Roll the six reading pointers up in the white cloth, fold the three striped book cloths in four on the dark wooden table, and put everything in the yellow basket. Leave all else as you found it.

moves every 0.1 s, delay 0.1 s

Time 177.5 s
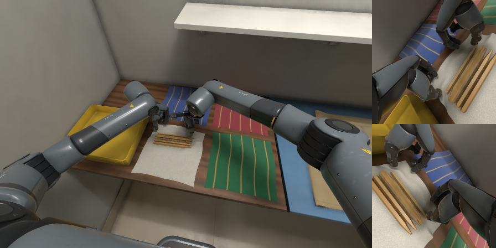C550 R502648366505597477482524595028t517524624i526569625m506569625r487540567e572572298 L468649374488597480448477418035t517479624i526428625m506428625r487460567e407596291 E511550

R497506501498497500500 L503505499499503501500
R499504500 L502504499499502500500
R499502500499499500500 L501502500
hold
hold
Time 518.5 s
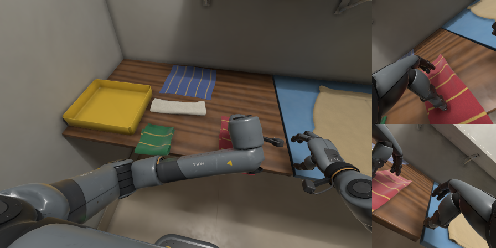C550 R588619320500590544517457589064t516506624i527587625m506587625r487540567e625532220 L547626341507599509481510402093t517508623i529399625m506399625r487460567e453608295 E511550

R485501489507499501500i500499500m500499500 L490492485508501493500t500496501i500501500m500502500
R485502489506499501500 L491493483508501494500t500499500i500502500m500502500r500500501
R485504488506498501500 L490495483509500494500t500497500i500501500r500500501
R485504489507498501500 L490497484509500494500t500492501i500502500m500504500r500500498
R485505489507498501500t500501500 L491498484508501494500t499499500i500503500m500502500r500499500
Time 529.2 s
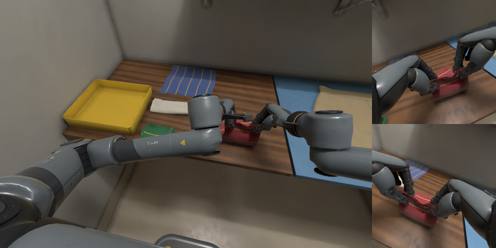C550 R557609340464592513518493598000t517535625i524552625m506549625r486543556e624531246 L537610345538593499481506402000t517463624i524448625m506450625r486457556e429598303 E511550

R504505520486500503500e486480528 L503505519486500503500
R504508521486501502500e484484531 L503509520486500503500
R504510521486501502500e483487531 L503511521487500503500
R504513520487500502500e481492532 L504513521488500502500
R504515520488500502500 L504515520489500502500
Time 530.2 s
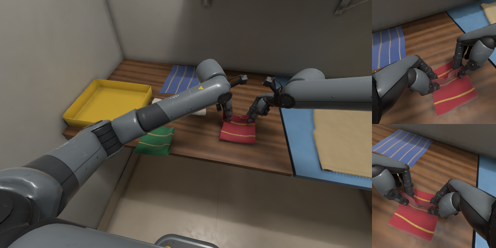C550 R560622360456586473517537591000t517535625i524552625m506549625r486543556e608525276 L540623364530586459483462409000t517463624i524448625m506450625r486457556e444590312 E511550

R502510510497500500500 L502511509497500501500
R502508507498500500500 L501508507498500500500
R501506505498500500500 L501506506499500500500
R500503503
L500501501
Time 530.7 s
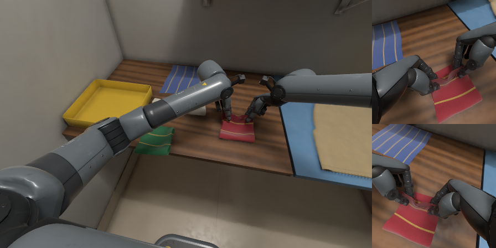C550 R561627364456584468516542589000t517535625i524552625m506549625r486543556e605531282 L541628368529584455483458411000t517463624i524448625m506450625r486457556e449588314 E511550

hold
hold
hold
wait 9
R501502502 L500502501
R502503504 L500503503
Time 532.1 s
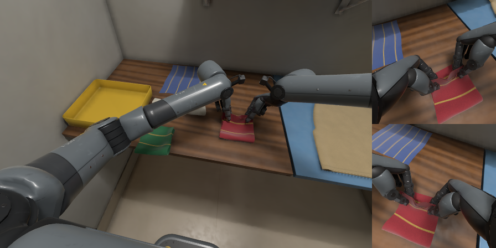C550 R561627365456584469516542589000t517535625i524552625m506549625r486543556e605531282 L541628368529584455483458411000t517463624i524448625m506450625r486457556e449588314 E511550

R502504504 L500503503
R501503502 L499503503m500511494
R500501501t502520493i499492497m500494496r500499502 Lt501485495i499509497m500506496r500501502
Rt501507497i500504500m500505498r500499505 Lt500496498i500497500m500496498r500501505
Rt500498498i501508499m500512499r500498509 L500499500t500504500i501489501m500490499r500500507
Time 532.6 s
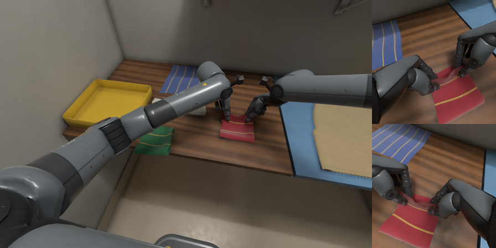C550 R562628366456584468516542589000t517535625i524552625m506549625r486543556e604533283 L541630370529584455483458411000t517463624i524448626m506450625r486458557e450588314 E511550

Rt500496498i501510499m500512499r500498508 Lt500505500i501493499m500489500r500500507
Ri501509499m500510501r500499505 Lt500506500i501491497m500491500r500501505
Rt500497500i500504500m500503500r500500503 Lt500503500i501495498m500497500r500502504
Rr500500501 Lr500501502
R500499500t500497501i500501500m500502500 Lt500503500i500496501m500498500
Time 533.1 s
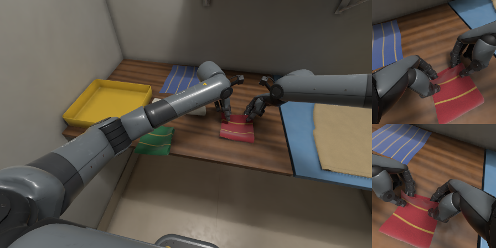C550 R562628366456584468516542589014t517532623i525563624m506563625r487540566e604533283 L541630370529584455483458411013t517468624i525439624m506437624r487459566e450588314 E511550

Rm500502500 L500499500
R500498501t500496500i500503500m500503500 L500498501
R501496502t500496500i500504500m500503500 L500496502t500504500i500497500m500496500
R500494502t500498500i500503500 L501495502t500503500m500497500
R500493501t500496500i500505500m500505500e499494499 L501493501t500505500i500495500m500495500
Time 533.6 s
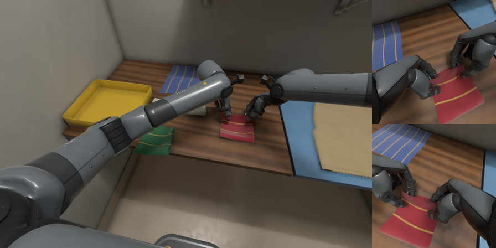C550 R562627367456584468516542589021t517528623i525565624m506565624r487540567e604533283 L541629370529584455483458411020t517471624i525435625m506435624r487460567e450588314 E511550

R500492501i500502500m500503500 L500492501t500502500i500497500m500498500
R500491501t500494500i500505500m500505500 L499490501t500505500i501494500m500495500
R500490502m500504500 L500490501t500504500
R500493501 L501493501
Li500499500
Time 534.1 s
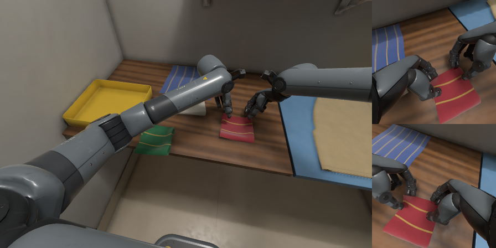C550 R562623367456584469517542589033t517522624i526571624m506571624r487540567e604531283 L541624371530584455483458411032t517477624i526428625m506429624r487460567e450586315 E511550

L500500500
hold
R500499500t500498500i500502500m500502500 L500499500t500502500i500498500m500498500
R504491501502500498500t500497500i500503500m500503500 L500492498502501501500t500503500i500497500m500497500
R508482503504499495500t500498500i500502500m500501500 L501485496505501502500t500502500i500498500m500498500
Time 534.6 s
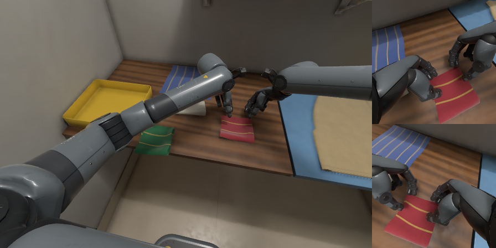C550 R562622368456584469517542589037t517520624i526573625m506574624r487540567e604530283 L541623371529584455483458411037t517480623i526426625m506427624r487460567e451586315 E511550

R510480505505498493500t500496500i500504500m500503500 L502483495507501503500t500505500i500496500m500496500
R509485506505498493500 L503487494507502503500t500502500i500499500m500498500
R511491509505499493500i500502500 L504493494507502503500t500505500i500496500m500495500
R512494512505499493500e495493502 L504498495507501504500
R512495514506498493500e494494503 L505500494508501505500
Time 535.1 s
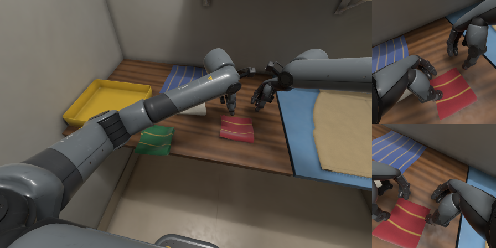C550 R568615372468592476519531593044t517516624i526577625m506577624r487540567e605525281 L542617369523591466483469407046t516484624i526422625m506422624r487460567e450584316 E511550

R512495514506498492500 L506501492508502505500
R511496515506499492500 L507501491507502505500
R509497516506499493500 L507502491507501505500
R506499517507499493500 L507503491508501505500
R504500517507499493500 L506503491508502505500
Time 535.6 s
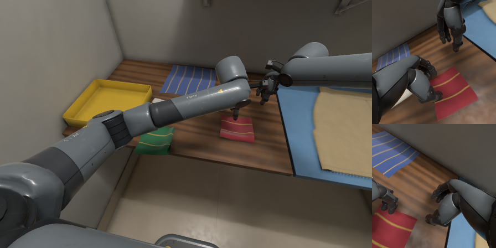C550 R574612381481597486519518597045t517516624i526577625m506577624r487540567e602523283 L545618365513597479483481403050t516486624i527421625m506420624r487460567e452584316 E511550

R503501517506499493500 L505503491507501505500e503497501
R501501518507500494500 L505505491507501504500
R501502519507500494500 L504508492507500504500
R500503519506500494500 L504511492507500504500
R500504518506500494500e488506512 L504510493506500504500
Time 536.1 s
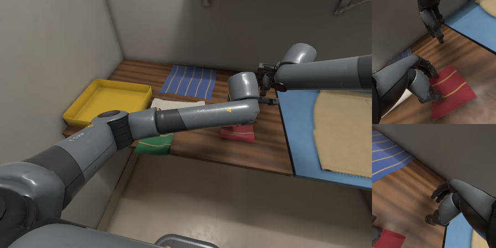C550 R576613391493600498519503598045t517516624i526577625m506577624r487540567e597525287 L548621361505600492482493402050t516486624i527421625m506420624r487460567e454584316 E511550

R499504516506500495500 L503509493505501503500
R498502512504500496500 L502507495504500502500
R499502508502500497500 L501506497503500501500
L501503499
R500501501501500500500 L500501499
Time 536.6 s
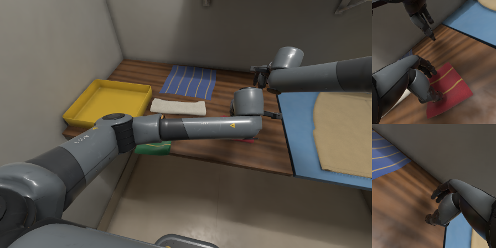C550 R576615398501600504519495598045t517516624i526577625m506577624r487540567e592528292 L549625359500600500481500402050t516486624i527421625m506420624r487460567e455585315 E511550

R500500500
hold
L500500500
L500503500
L500506500
L500509501500500501500
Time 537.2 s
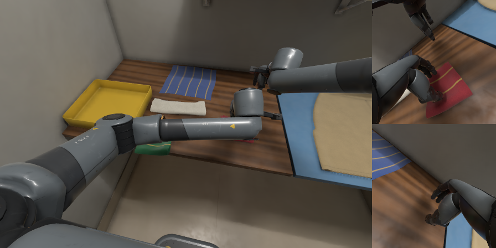C550 R575615398501600505519495598045t517516624i526577625m506577624r487540567e592529292 L549626359500600500481500402050t516486624i527421625m506420624r487460567e455586315 E511550

L500510501
L500510500
L500508500
L500505500
hold
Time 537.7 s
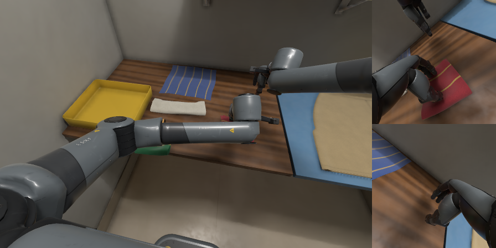C550 R576615398501600505519495598045t517516624i526577625m506577624r487540567e592529292 L549631359499600500481500402050t516486624i527421625m506420624r487460567e456587314 E511550

hold
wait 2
L500501500
L500503500
L500503500
L500503500
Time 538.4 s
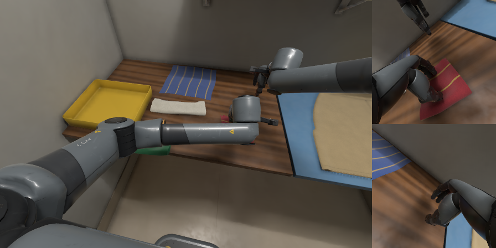C550 R576615398501600505519495598045t517516624i526577625m506577624r487540567e592529292 L549632359499600500481500402050t516486624i527421625m506420624r487460567e456588313 E511550

L500503500
L500503500
L500503500
Li500499500
L500503500
Lm500500501
L500503499499500500500
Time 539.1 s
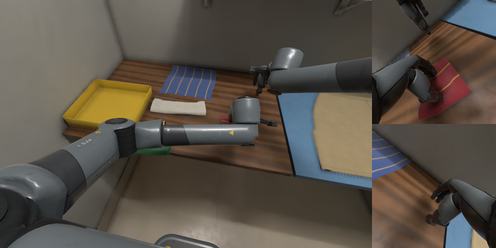C550 R576615398501600505519495598045t517516624i526577625m506577624r487540567e592529292 L549633360500600501481501402050t516487623i527421625m506420624r487460567e456588313 E511550

hold
L499503499i500499500
L499503497i500499500
L498503495
L497503492
L496503489
L495503486m500502500
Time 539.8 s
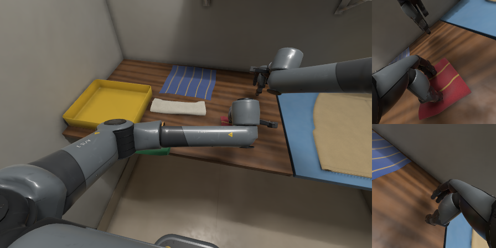C550 R576615398501600505519495598045t517516624i526577625m506577624r487540567e592529292 L549633357500600501481501402051t516486623i527419625m506419625r487460567e455589313 E511550

L493503484i500501500
L491503483
L489503483
L488503483
L487503484
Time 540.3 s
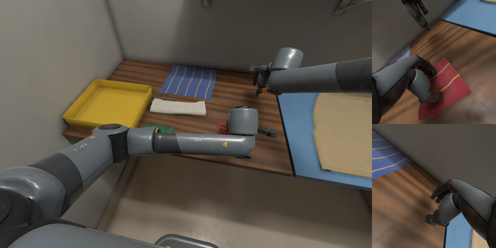C550 R576615398501600505519495598045t517516624i526577625m506577624r487540567e592529292 L545633348500600501481501402050t516486623i527420625m506420624r487460567e449593311 E511550

L487503486
L485503488m500502501
L483503489
L480503489
L479504490
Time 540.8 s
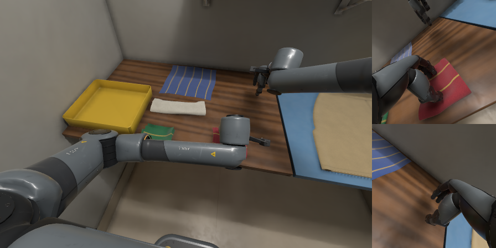C550 R576615398501600505519495598045t517516624i526577625m506577624r487540567e592529292 L538633342500600501481501402050t517486623i527420625m506420625r487460567e443595309 E511550

L477504492
L476504494
L476503495499499501500m500499500
L477503495
L478503496
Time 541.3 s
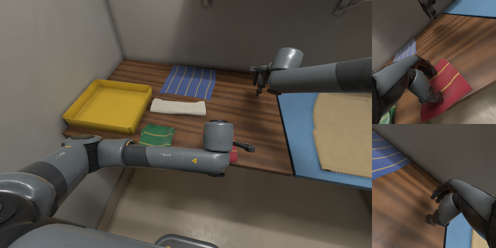C550 R576615398501600505519495598045t517516624i526577625m506577624r487540567e592529292 L527633338500600501481501402049t517486623i527420625m506421625r487460567e432596306 E511550

L478503497
L478503498498500501500
L478503498m500499501
L478503498i500499500
L478503499498500501500
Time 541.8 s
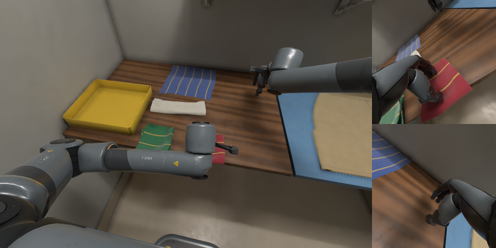C550 R576615398501600505519495598045t517516624i526577625m506577624r487540567e592529292 L516633336500600500481500402049t517487623i527420625m506421624r487460567e421596302 E511550

L479503500
L482503500m500499501
L484503500498499500500
L486503501
L489503501498500501500
